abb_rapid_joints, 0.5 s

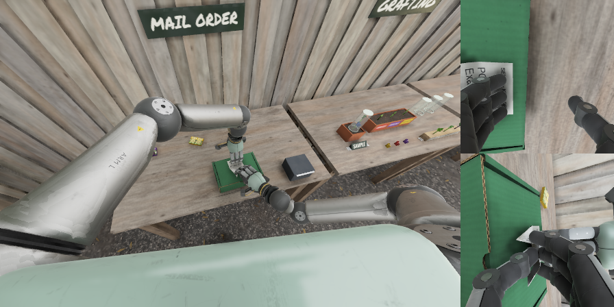R joints 34 53 -103 113 42 -20 52, 474 -96 116, 78 51 -37, 39 7 92, 0, tips 0 -7 144, 23 0 145, 0 7 146, -23 3 145. L joints 86 -14 -124 54 -60 5 -6, 599 -73 104, 17 4 -98, 96 19 18, 76, tips 0 48 145, 23 -45 146, 0 -46 147, -23 -45 147. Torso joints 911. Base. Head -6 55. Camera 127 -10 777, 57 -6 -82, -10 -99 0
T_ROB_R: MoveAbsJ [33.9,52.9,-102.6,113.2,41.9,-20.2,51.7], vmax, fine, tool0;
T_ROB_R: g_MoveTo 0.0;
T_ROB_R: Set_thumb [0.0,-6.9,143.7];
T_ROB_R: Set_index [23.0,0.0,144.8];
T_ROB_R: Set_middle [0.0,7.0,145.8];
T_ROB_R: Set_ring [-23.0,3.3,144.6];
T_ROB_L: MoveAbsJ [86.0,-13.7,-123.7,53.9,-59.6,4.8,-5.7], vmax, fine, tool0;
T_ROB_L: g_MoveTo 75.8;
T_ROB_L: Set_thumb [0.0,47.9,144.7];
T_ROB_L: Set_index [23.0,-45.5,146.5];
T_ROB_L: Set_middle [0.0,-45.5,146.7];
T_ROB_L: Set_ring [-23.0,-45.4,146.7];
Set_torso [910.8];
Set_base [0.0,0.0,0.0];
Set_head [-5.9,54.9];

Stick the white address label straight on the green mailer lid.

T_ROB_R: MoveAbsJ [34.1,52.9,-102.6,113.2,41.6,-20.2,52.1], vmax, fine, tool0;
T_ROB_R: g_MoveTo 0.4;
T_ROB_R: Set_thumb [0.0,-8.4,144.0];
T_ROB_R: Set_index [23.0,2.0,144.8];
T_ROB_R: Set_middle [0.0,7.9,145.8];
T_ROB_R: Set_ring [-23.0,5.3,144.6];
T_ROB_L: MoveAbsJ [83.9,-14.0,-122.6,51.2,-60.1,3.5,-8.0], vmax, fine, tool0;
T_ROB_L: g_MoveTo 76.7;
T_ROB_L: Set_thumb [0.0,48.9,145.1];
T_ROB_L: Set_index [23.0,-45.4,146.4];
T_ROB_L: Set_middle [0.0,-45.5,146.8];
T_ROB_L: Set_ring [-23.0,-45.4,146.9];
Set_torso [909.9];
Set_base [0.1,0.0,0.0];
